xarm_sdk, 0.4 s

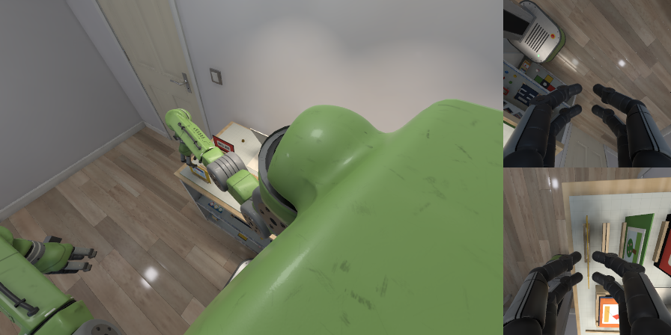R 604 -310 158, 0 4 -100, 5 -100 -4, 15, tips 18 -15 147, 18 15 146, -18 15 146, -18 -15 146. L 543 200 223, 0 0 -100, 73 68 0, 15, tips 19 16 146, 18 -15 146, -18 -16 147, -18 16 147. Base. Head -54 54. Camera 77 -60 825, 34 -47 -81, -81 -58 0
right.set_servo_cartesian([603.8, -310.4, 158.4, -177.9, -0.1, 2.6])
right.set_gripper_position(101)
right.move_thumb(18.4, -15.5, 146.6)
right.move_index(18.4, 15.5, 146.2)
right.move_middle(-18.4, 15.2, 146.2)
right.move_ring(-18.4, -15.1, 146.4)
left.set_servo_cartesian([542.9, 199.7, 223.1, -179.9, -0.1, 132.8])
left.set_gripper_position(102)
left.move_thumb(18.7, 15.7, 146.5)
left.move_index(18.4, -15.4, 146.5)
left.move_middle(-18.4, -15.6, 146.5)
left.move_ring(-18.4, 15.5, 146.7)
base.move(0.0, 0.0, 0.0)
head.move(-54.3, 54.4)

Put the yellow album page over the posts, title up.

right.set_servo_cartesian([604.9, -310.5, 143.3, -177.9, -0.2, 3.1])
right.set_gripper_position(107)
right.move_thumb(18.4, -15.6, 146.2)
right.move_index(18.4, 15.8, 146.3)
right.move_middle(-18.4, 15.8, 146.2)
right.move_ring(-18.4, -15.6, 146.1)
left.set_servo_cartesian([543.2, 199.5, 222.9, -179.9, -0.1, 132.8])
left.move_thumb(18.7, 15.8, 146.4)
left.move_index(18.4, -15.5, 146.2)
left.move_middle(-18.4, -15.5, 146.8)
left.move_ring(-18.4, 16.0, 147.1)
base.move(-0.1, -0.1, 0.0)
